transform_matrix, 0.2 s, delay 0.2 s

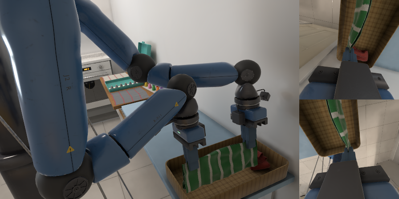R 314 -171 137, 1 -17 -99, 0 -99 17, 3. L 518 -169 136, 0 -17 -98, 0 98 -17, 3. Base. Camera 93 -555 540, 27 88 -40, 93 -34 -11
right matrix: 1.000 0.001 0.012 0.314 0.003 -0.985 -0.172 -0.171 0.011 0.172 -0.985 0.137; gripper: 0.003
left matrix: -1.000 -0.004 -0.005 0.518 -0.003 0.985 -0.174 -0.169 0.005 -0.174 -0.985 0.136; gripper: 0.003
base: 0.000 0.000 0.000

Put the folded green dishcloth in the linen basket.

right matrix: 1.000 0.006 -0.002 0.314 0.005 -0.956 -0.293 -0.151 -0.003 0.293 -0.956 0.065; gripper: 0.000
left matrix: -1.000 -0.010 0.003 0.519 -0.011 0.957 -0.291 -0.148 0.000 -0.291 -0.957 0.065; gripper: 0.000
